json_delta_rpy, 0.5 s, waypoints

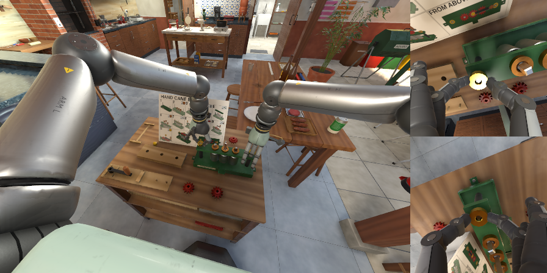R 577 -116 156, 0 1 -100, -96 27 0, 23, tips 0 -21 144, 23 81 144, 0 20 146, -23 80 144. L 578 140 157, 0 -1 -100, -36 -93 1, 23, tips 0 21 144, 23 -87 141, 0 -20 146, -23 -84 143. Base. Camera 135 18 675, 68 15 -72, 22 -98 0

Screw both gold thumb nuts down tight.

{"right": {"position": {"x": 0.3, "y": -0.1, "z": 0.7}, "rotation": {"roll": 0.3, "pitch": 0.0, "yaw": -16.6}, "grip": 0.20, "thumb": {"thumb_x": 0.0, "thumb_y": -1.0, "thumb_z": 0.0}, "middle": {"middle_x": 0.0, "middle_y": 0.8, "middle_z": -0.6}, "ring": {"ring_x": 0.0, "ring_y": -0.1, "ring_z": -0.4}}, "left": {"position": {"x": 0.7, "y": 1.2, "z": 0.9}, "rotation": {"roll": -0.3, "pitch": -0.3, "yaw": -16.4}, "grip": 0.20, "thumb": {"thumb_x": 0.0, "thumb_y": 1.5, "thumb_z": 0.1}, "index": {"index_x": 0.0, "index_y": 0.3, "index_z": 0.2}, "middle": {"middle_x": 0.0, "middle_y": -0.3, "middle_z": 0.5}, "ring": {"ring_x": 0.0, "ring_y": 0.0, "ring_z": 0.2}}, "base": {"forward": 0.1, "left": 0.3, "turn_left": 0.0}}
